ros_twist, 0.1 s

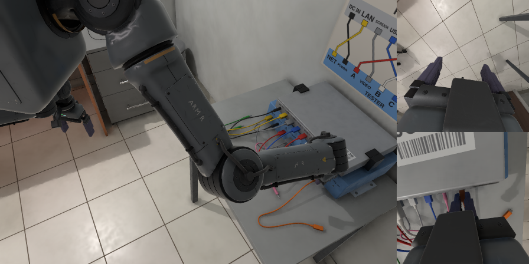R 176 -741 833, 20 -27 -94, -80 -60 0, 12. L 220 119 820, 0 0 -100, 0 -100 0, 94. Base. Camera -342 -443 1604, 63 12 -77, 19 -98 1

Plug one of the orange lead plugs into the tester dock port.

right_twist: {linear: {x: 0.025, y: -0.031, z: 0.009}, angular: {x: 0.00, y: 0.00, z: 0.00}}
right_gripper: {position: 0.000}
left_twist: {linear: {x: 0.000, y: 0.000, z: 0.000}, angular: {x: 0.00, y: 0.00, z: 0.00}}
left_gripper: {position: 0.094}
cmd_vel: {linear: {x: 0.000, y: 0.000}, angular: {z: 0.00}}
